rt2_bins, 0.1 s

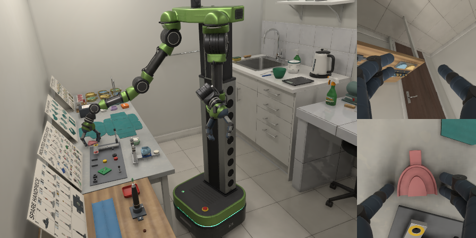R 699 -378 817, -1 -1 -100, -100 -8 1, 69, tips 0 -44 146, 12 42 147, -12 42 147. L 388 562 1093, 41 46 -79, -38 87 31, 67, tips 0 42 145, 12 -42 147, -12 -41 147. Base. Camera 1191 1432 1705, -51 -76 -40, -81 59 -8

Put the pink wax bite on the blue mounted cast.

0 128 128 128 128 128 128 135 128 128 128 128 128 128 128 128 128 128 128 128 128 128 128 119 128 128 128 128 128 128 128 128 128 128 128 128
